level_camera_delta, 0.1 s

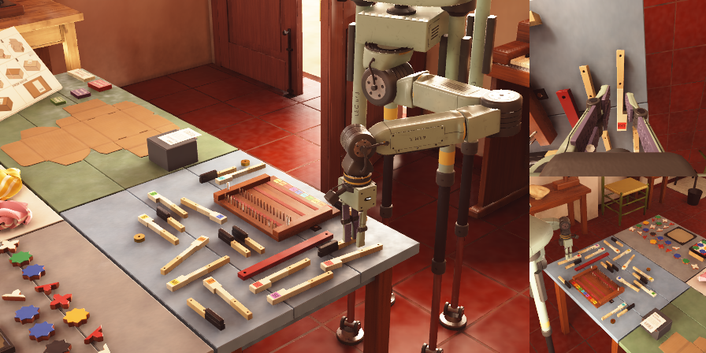R 188 943 1549, 0 100 0, 49 0 -87, 24. Base. Camera 999, -1 45 89, 100 3 0

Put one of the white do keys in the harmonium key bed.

R497505497 B500500500
